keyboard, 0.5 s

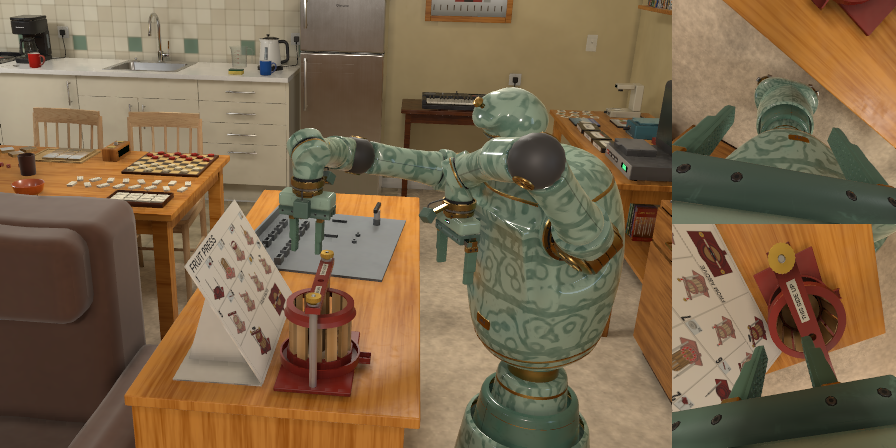R -53 567 1391, -2 100 0, 96 1 -29, 41. L 263 605 1381, 0 100 0, -32 0 95, 110. Base. Camera 832, 1 35 94, 100 -2 0

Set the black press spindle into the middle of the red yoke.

R> d29 f16 w123 q1
